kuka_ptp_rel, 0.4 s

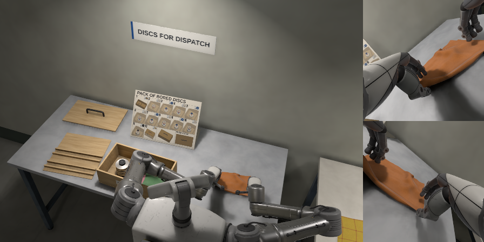R joints 58 66 -94 124 6 -60 100, 596 -219 33, 18 1 -98, 98 9 18, 37, tips 14 24 134, 25 77 135, 6 77 135, -12 76 131. L joints 61 29 -86 112 13 -85 99, 595 -27 31, 17 -2 -99, -98 8 -17, 37, tips 14 -24 134, 25 -77 135, 7 -77 135, -11 -77 131. Torso joints 702. Base. Camera -551 -181 1539, 70 22 -68, 32 -95 2

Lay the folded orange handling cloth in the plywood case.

R: PTP_REL {A1 1.02, A2 0.33, A3 -0.04, A4 0.27, A5 2.53, A6 0.45, A7 -0.86}
R: GRIP(35.6)
R: SET_index({index_x -0.7, index_y -1.0, index_z 0.5})
L: PTP_REL {A1 0.63, A2 0.44, A3 0.46, A4 0.28, A5 1.61, A6 0.51, A7 -1.10}
L: GRIP(35.6)
